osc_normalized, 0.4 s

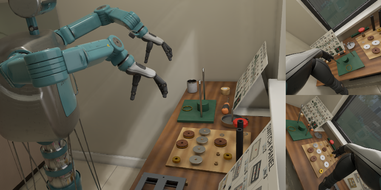R 490 -214 277, 0 0 -100, 100 0 0, 96, tips 15 -12 123, 24 105 124, 6 106 125. L 552 150 305, 0 0 -100, -100 0 0, 96, tips 15 12 123, 24 -105 124, 6 -106 125. Base. Camera 505 -1166 680, -3 92 -39, 99 -2 -12

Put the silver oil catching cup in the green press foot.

[0.000, 0.000, 0.000, 0.000, 0.000, 0.000, -1.00, 0.000, 0.000, 0.000, 0.000, 0.000, 0.000, 0.000, 0.000, 0.000, 0.000, 0.000, 0.000, 0.000, 0.000, 0.000, -1.00, 0.000, 0.000, 0.000, 0.000, 0.000, 0.000, 0.000, 0.000, 0.000, 0.571, 0.377, -0.060]
